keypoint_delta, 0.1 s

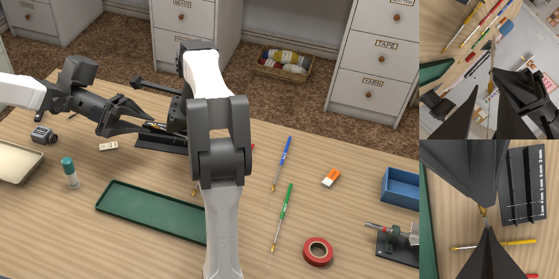R -78 718 738, -13 98 14, 14 -12 98, 3. L -130 711 747, 92 26 -29, 37 -83 43, 28. Camera 1642, 2 71 70, 100 -2 0

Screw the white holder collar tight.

R518508497501500502499502494 L471492505501505507500501502
